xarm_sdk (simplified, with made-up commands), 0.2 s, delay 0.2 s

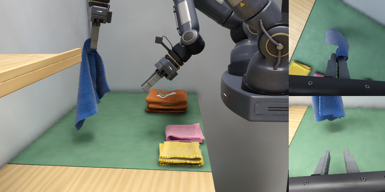R 455 69 959, 73 15 -67, 20 -98 0, 29. L 615 131 1110, 17 4 -98, 37 -93 2, 3. Base. Camera 336 1107 1192, 11 -96 -25, -99 -11 -2
right.set_servo_cartesian([455.1, 69.3, 958.7, 179.9, -48.0, 11.5])
right.set_gripper_position(223)
left.set_servo_cartesian([615.5, 130.9, 1110.3, 178.6, -10.0, 22.0])
left.set_gripper_position(21)
base.move(0.0, 0.0, 0.0)

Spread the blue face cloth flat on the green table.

right.set_servo_cartesian([468.8, 77.6, 966.4, 179.9, -47.9, 7.7])
left.set_servo_cartesian([616.0, 131.3, 1110.4, 177.2, -9.6, 30.1])
left.set_gripper_position(0)
